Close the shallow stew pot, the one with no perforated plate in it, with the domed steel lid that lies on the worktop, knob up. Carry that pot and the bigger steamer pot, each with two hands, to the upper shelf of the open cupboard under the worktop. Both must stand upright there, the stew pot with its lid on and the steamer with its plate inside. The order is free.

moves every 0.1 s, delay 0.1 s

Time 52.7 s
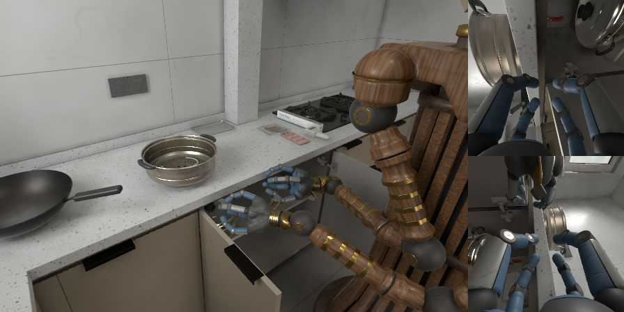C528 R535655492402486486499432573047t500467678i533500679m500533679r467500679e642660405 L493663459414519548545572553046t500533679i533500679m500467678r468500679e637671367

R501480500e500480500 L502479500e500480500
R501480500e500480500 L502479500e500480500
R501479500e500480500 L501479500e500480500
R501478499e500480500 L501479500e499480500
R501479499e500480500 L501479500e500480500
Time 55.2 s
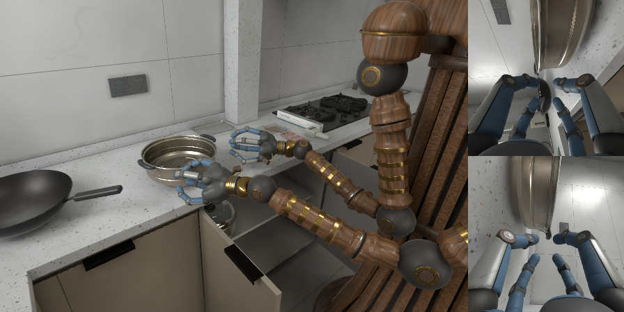C528 R498626522402500521513423562047t500467678i533500679m500533679r467500679e626645423 L456625450414519548545571554046t500533679i533500679m500467678r468500679e608629366

R486492509494514495500e493501501 L488494498501499500500
R491493505493514495500e496500499 L492496500
R495493502492513496500e495500498 L496497501501500499500
R499495500495508498500e496501498 L499498501
R501497500
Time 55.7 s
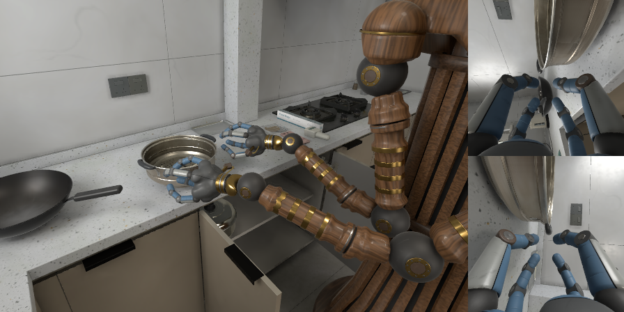C528 R492623527410512541521429567047t500467678i533500679m500533679r467500679e622646424 L450623450414519548546570555046t500533679i533500679m500467678r468500679e602624366

hold
hold
hold
hold
R494499503
R486499507
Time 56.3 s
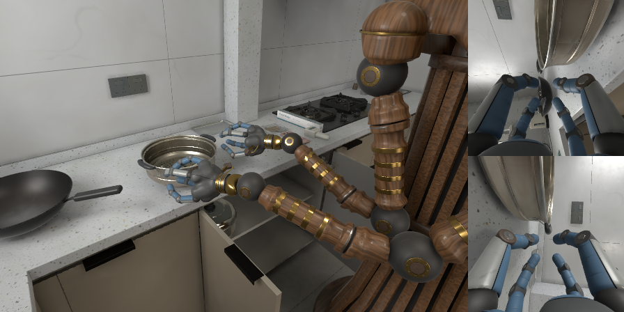C528 R492623527411513544523430567047t500467678i533500679m500533679r467500679e622646423 L450623450414519548546569555046t500533679i533500679m500467678r468500679e601624366

R483499509
R483499508
R483499508e491505520
R484498508
R484498508
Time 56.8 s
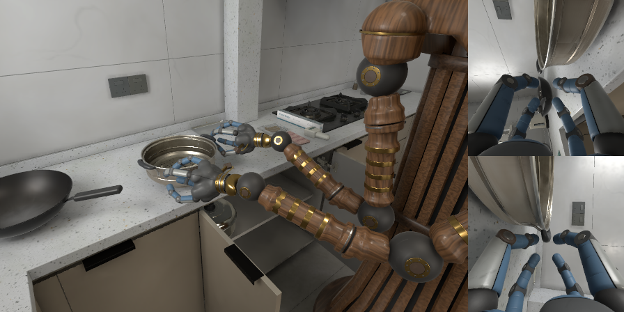C528 R481623532411513544523429567047t500467678i533500679m500533679r467500679e616649432 L450623450414519548546569555046t500533679i533500679m500467678r468500679e601624366

R485499508
R491499504
hold
hold
hold
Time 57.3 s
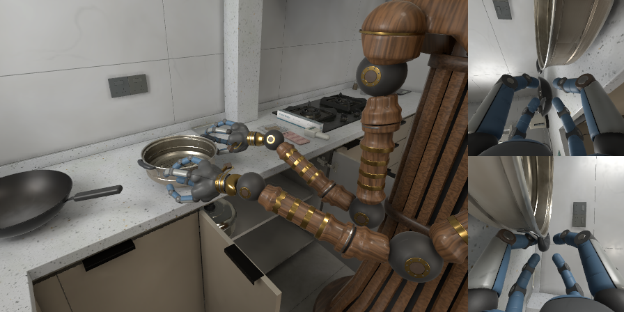C528 R476623534411513543523430567047t500467678i533500679m500533679r467500679e611650438 L450623450414519548546569555046t500533679i533500679m500467678r468500679e601624366

hold
hold
hold
R502499501
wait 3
R501499499t500504501i495500500m500494500r506500500
R500499498
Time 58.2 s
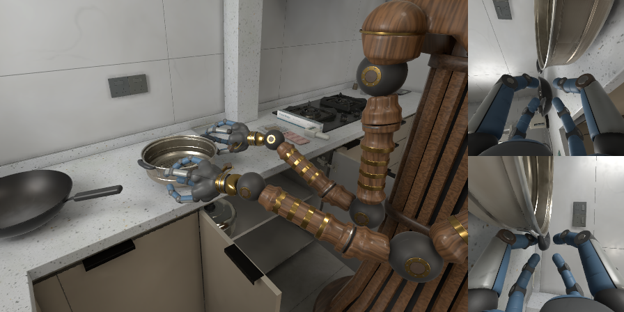C528 R476623535411513543523429567047t500467678i533500679m500533679r467500679e611650438 L450623450414519548546569555046t500533679i533500679m500467678r468500679e601624366

R499499497t500505500i495500500m500494500r506500500
R499499497t500506500i494500500m500494500r506500500
R499499497t500506500i495500500m500494500r506500500
Rt500505500i494500500m500494500r506500500
R500499498t500506499i494500499m500493499r507500499
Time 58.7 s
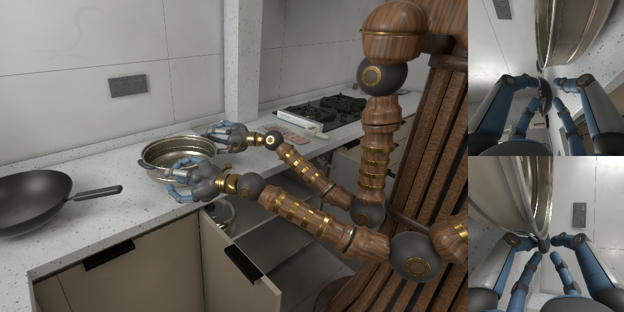C528 R475623534411513544523429567030t500475679i525500679m500524680r476500680e611650438 L450623450414519548546569555046t500533679i533500679m500467678r468500679e601624366

R499498497t500506499i494500499m500493499r507500499
R499498497t500501500i499500500m500494500r506500500
R500498498t500499500m500495500r505500500
R500498498m500494500r506500500
Rm500494500r506500500
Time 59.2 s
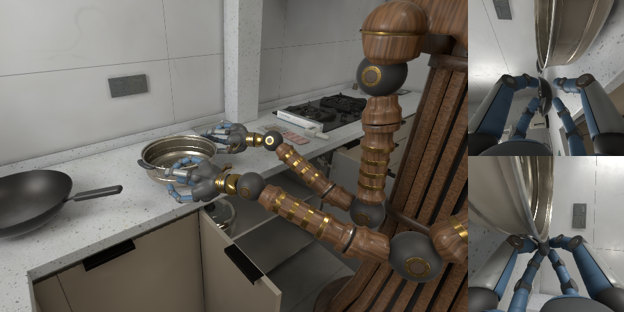C528 R475623533411513543522429567017t500480679i521501679m500516679r484500679e611650438 L450623450414519548546569555046t500533679i533500679m500467678r468500679e601624366

Rt500501499i498500499m500498499r502500499 L501499500
Rt500511494i484500492m500485490r515500490
Rt500521488i471500482m500472479r528500479
Rt500527483i464499474m500463470r537500470
R500499500m500464472r535499472
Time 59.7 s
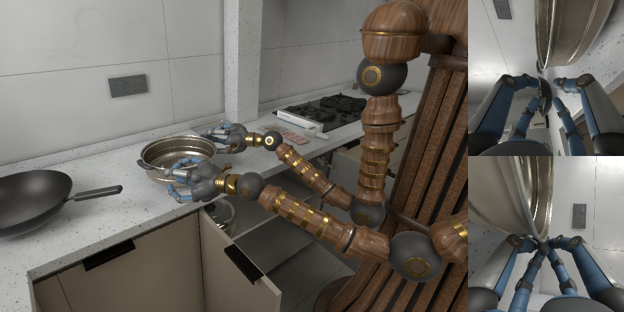C528 R474623532411513544523429567012t500480678i519501678m500512678r489500678e611650438 L450623450414519548546569555046t500533679i533500679m500467678r468500679e601624366

R496499504499497501500t500525484i465499475
R490499509499493501500m500465473
R485499513500489500500r534499473 L501499500
R482499515500488500500
R479499515500487500500
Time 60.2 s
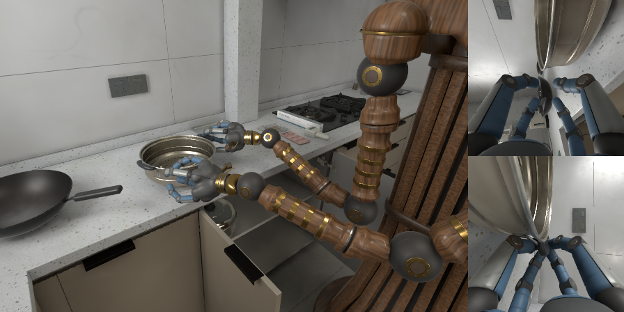C528 R470623535407512535517430569011t500481678i519501678m501511678r490500678e607651444 L450623450414519548546569555046t500533679i533500679m500467678r468500679e601624366

R478499514500487500500
R478499513500487500500
R478499512500487499500
R478498510500488499500
R479498508499489500500
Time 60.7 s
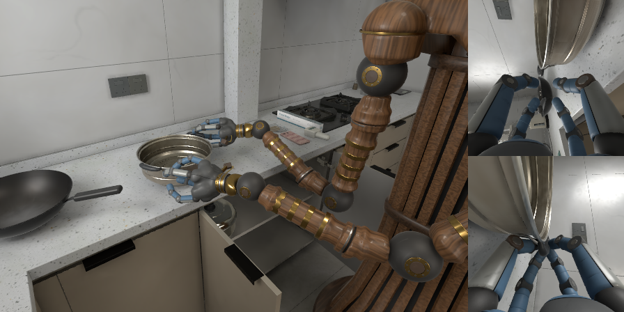C528 R458623542401512511500429571011t500481678i519501678m500511678r490500678e593651462 L450623450414519548546569555046t500533679i533500679m500467678r468500679e601624366

R483498506499490500500
R488498504500493500500
R494498502500496499500t500526483i465498475r534499474
hold
R501498500500500500500
